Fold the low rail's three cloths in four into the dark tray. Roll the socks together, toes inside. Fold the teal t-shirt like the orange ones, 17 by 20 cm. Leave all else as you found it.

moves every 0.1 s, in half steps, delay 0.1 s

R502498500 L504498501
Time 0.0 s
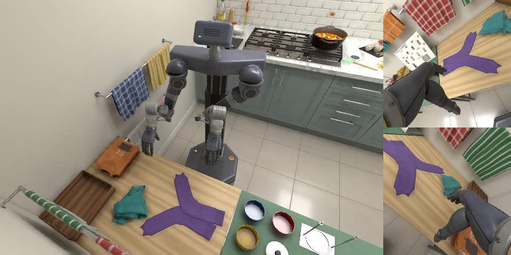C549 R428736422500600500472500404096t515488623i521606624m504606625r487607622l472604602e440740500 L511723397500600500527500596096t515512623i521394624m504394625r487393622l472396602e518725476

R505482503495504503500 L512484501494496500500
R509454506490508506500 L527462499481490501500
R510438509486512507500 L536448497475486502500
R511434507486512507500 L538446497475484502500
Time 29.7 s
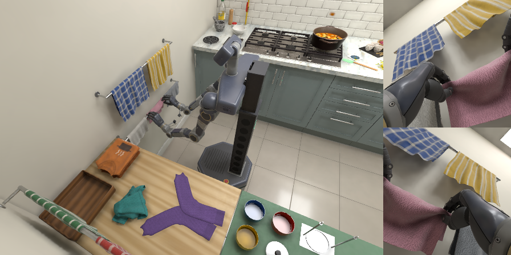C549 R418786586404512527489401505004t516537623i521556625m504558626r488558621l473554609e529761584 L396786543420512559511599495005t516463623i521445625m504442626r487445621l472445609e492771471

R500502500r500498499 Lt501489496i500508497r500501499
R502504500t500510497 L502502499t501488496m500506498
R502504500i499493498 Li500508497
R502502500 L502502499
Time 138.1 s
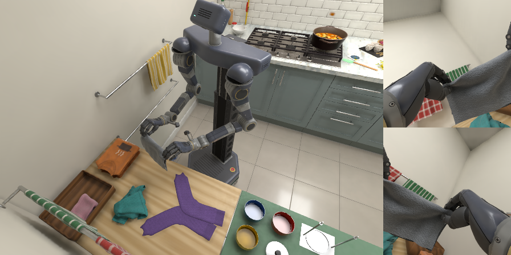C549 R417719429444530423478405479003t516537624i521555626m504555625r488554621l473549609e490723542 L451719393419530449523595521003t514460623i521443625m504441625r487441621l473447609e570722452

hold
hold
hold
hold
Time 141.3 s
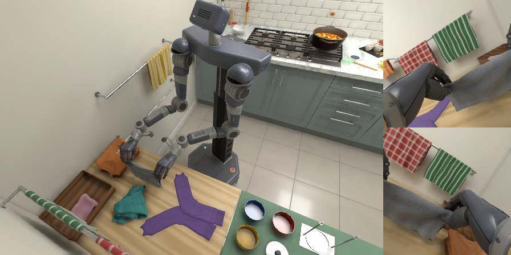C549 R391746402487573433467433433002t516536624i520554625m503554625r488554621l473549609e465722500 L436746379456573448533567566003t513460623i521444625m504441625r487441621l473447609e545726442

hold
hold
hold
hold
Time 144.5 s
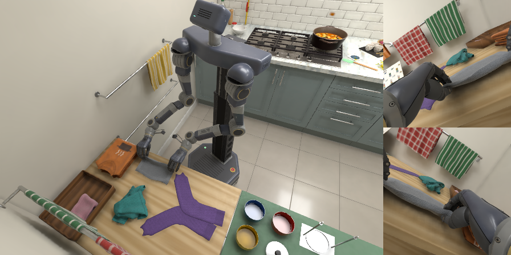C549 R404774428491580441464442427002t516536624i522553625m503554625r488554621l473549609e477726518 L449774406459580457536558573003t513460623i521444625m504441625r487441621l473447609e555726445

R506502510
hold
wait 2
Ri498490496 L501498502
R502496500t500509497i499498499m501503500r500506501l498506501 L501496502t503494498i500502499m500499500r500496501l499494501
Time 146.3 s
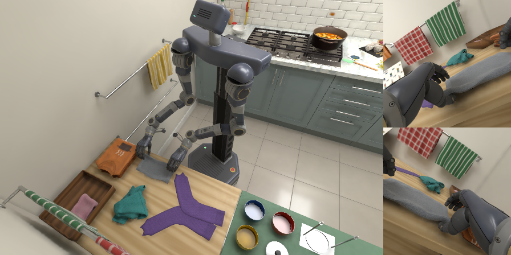C549 R405773429491581442464443426047t515516625i521578625m504578625r488578622l472580609e478726520 L450773407460581457536557574047t515484625i521422625m504422625r487422622l473420609e556725446

R501492502 L501492502500502498500
R503488503 L501488502502502499500
R501486502502500499500 L502488500502500499500
R501488502 L502488500502498499500
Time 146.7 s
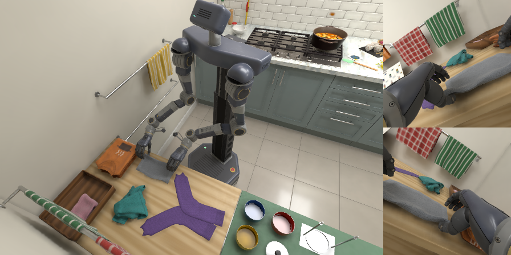C549 R405771430491581442463443427047t515516625i521578625m504578625r488578622l472580609e478726521 L450771408460581458537556574047t515484625i521422625m504422625r487422622l473420609e557725446

R502488500502500499500 L502488500
R502486500504500499500 L504484501502500499500
R502472499507500498500 L512472495507500496500
R503458495509498496500 L518460486510500494500
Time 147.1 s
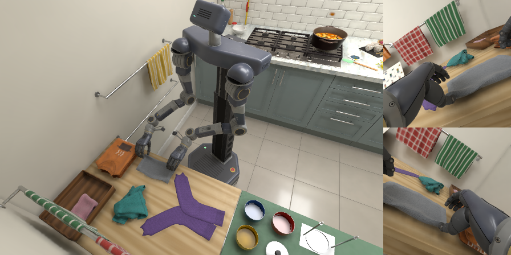C549 R405769430492583444462446425047t515516625i521578625m504578625r488578622l472580609e479726521 L450769408461583459537555575047t515484625i521422625m504422625r487422622l473420609e558725447

R504452493510498494500 L523454483512500495500
R502452492510500494500 L522452485511500497500
R501454494512500495500 L523454483509500496500
R501454494512500495500 L523454483510500494500
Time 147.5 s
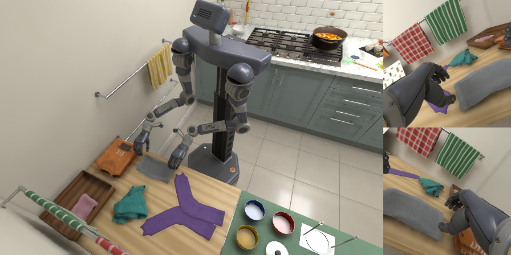C549 R406759429495587451461453421047t515516625i521578625m504578625r488578622l472580609e478726521 L455759405464587466539546579047t515484625i521422625m504422625r487422622l473420609e562724450

R503452495510500494500 L523454483512500495500
R503456495510500494500 L520456487510500494500
R501472496 L512474493505500495500
R502490500502500499500 L505490497
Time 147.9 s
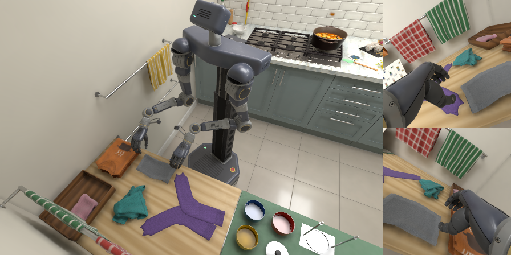C549 R406749427499591458459461417047t515516625i521578625m504578625r488578622l472580609e476726517 L460749401468591474541538583047t515484625i521422625m504422625r487422622l473420609e564724452

L502498500
hold
R502500500
hold
L500498500500500502500
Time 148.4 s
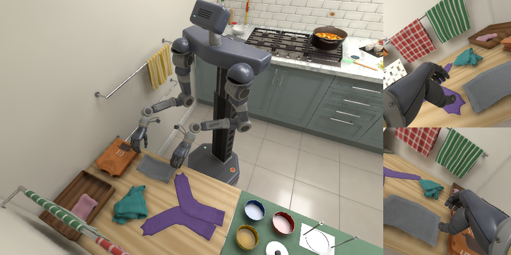C549 R406748427500591459459463417047t515516625i521578625m504578625r488578622l472580609e475726516 L460748401469592475541537583047t515484625i521422625m504422625r487422622l473420609e564724451

L497492495499500504500
L493480488496500509500
L486466482492500516500
L482452475488500522500
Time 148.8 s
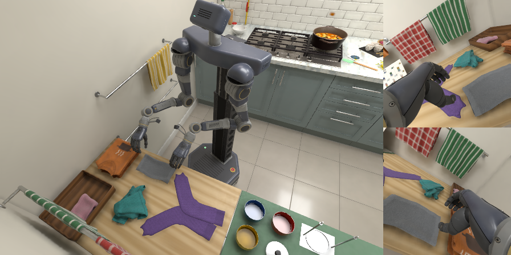C549 R406748427500591459459463417047t515516625i521578625m504578625r488578622l472580609e475726516 L459746400466590473540540582047t515484625i521422625m504422625r487422622l473420609e564724452

L477438469485500525500
L475424467482502530500
L476412465477506533500e488502507
L477400467475508535500e486502507
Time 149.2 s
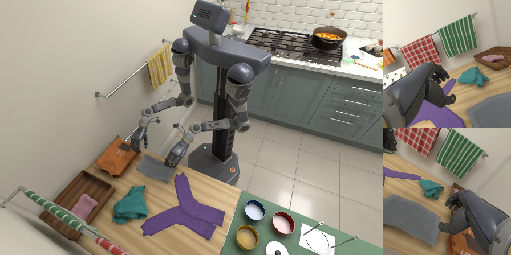C549 R406748427500591459459463417047t515516625i521578625m504578625r488578622l472580609e475726516 L453733393449578464531556577047t515484625i521422625m504422625r487422622l473420609e562724451

L478392472472512536500e483502502
L483390479471516534500e484504500
L488390489469520531500e484504500
L492394498468524527500e484502498
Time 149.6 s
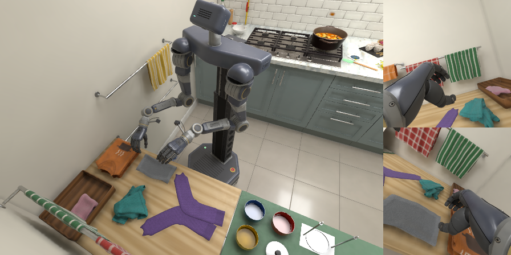C549 R406749427500591459459463417047t515516625i521578625m504578625r488578622l472580609e475726516 L447709386428554456520577560047t515484625i521422625m504422625r487422622l473420609e559725452

L494404507468526521500e483502496
L498418516468530512500e481502493
L500438523470532503500e483502494
L504458524473532493500e482502491
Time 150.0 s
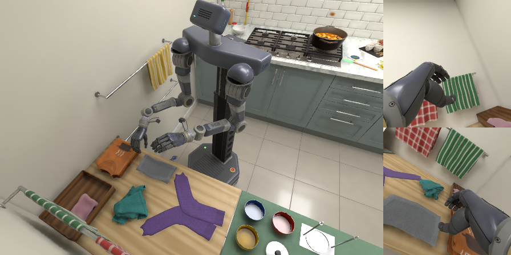C549 R406748427500591459459463417047t515516625i521578625m504578625r488578622l472580609e475726516 L445687387413531462517592536047t515484625i521422625m504422625r487422622l473420609e555725452

L506482524477530484500
L506502524482528475500
L506518524488526466500
L512530519492522459500
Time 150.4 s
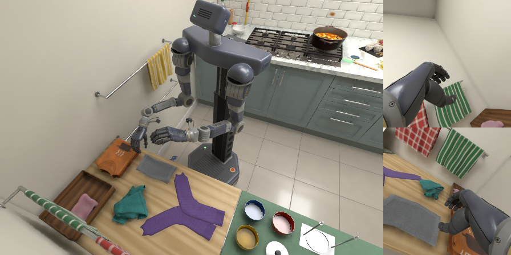C549 R406748427500591459459463417047t515516625i521578625m504578625r488578622l472580609e475726516 L445683393410537477534593514047t515484625i521422625m504422625r487422622l473420609e552726449

L518540509498516452500
L528546495503506449500
L540548481507496448500
L551548470510486451500
